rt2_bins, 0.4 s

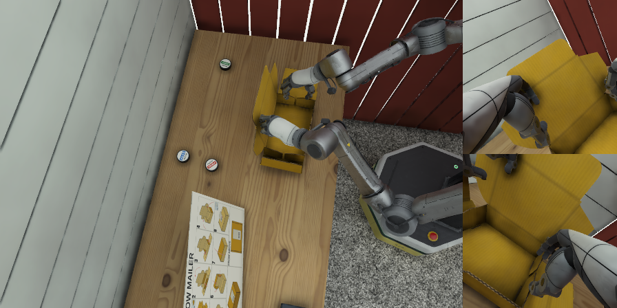R 731 86 90, -2 8 -100, 96 28 1, 59, tips 13 15 134, 25 90 136, 6 89 134, -11 91 131. L 755 287 181, 40 -11 -91, -91 3 -40, 24, tips 15 -23 122, 17 -79 124, 7 -47 80, -11 -43 71. Base. Camera 570 771 1388, 21 -27 -94, -89 -44 -7

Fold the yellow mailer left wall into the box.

0 128 128 128 128 128 128 102 128 128 128 128 128 128 128 128 128 128 128 128 88 163 120 128 122 88 187 128 130 128 127 126 128 128 128 128 128 128 128 128 128 128
